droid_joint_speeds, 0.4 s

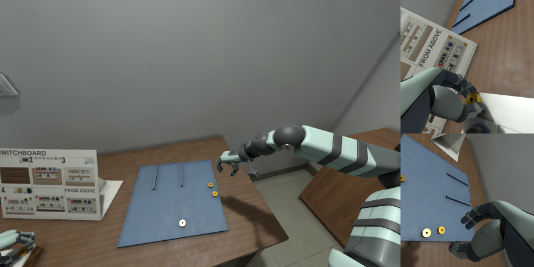R joints 136 65 58 121 52 -14 -73, 446 -214 970, -1 0 -100, 70 71 0, 35, tips 13 15 104, 20 63 105, 5 63 105, -9 34 56. L joints 128 89 50 79 63 -31 -138, 409 505 844, 0 0 -100, -71 70 0, 18, tips 15 -25 105, 20 -54 106, 5 -56 106, -9 -34 52. Torso joints 661. Base. Camera 138 -22 1410, 78 -21 -59, -26 -97 0

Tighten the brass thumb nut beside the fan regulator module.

[0.00, 0.01, 0.00, 0.01, 0.00, 0.00, 0.00, 0.56, 0.000, 0.000, 0.000, 0.000, 0.000, 0.000, 0.000, 0.000, 0.000, 0.000, 0.000, 0.000, 0.23, 0.54, 0.20, 0.70, -0.08, 1.01, 1.15, 0.70, 0.000, 0.013, 0.001, 0.001, -0.011, 0.001, 0.000, -0.011, 0.001, 0.000, 0.000, 0.000, 0.000, 0.000, 0.000, 0.000]
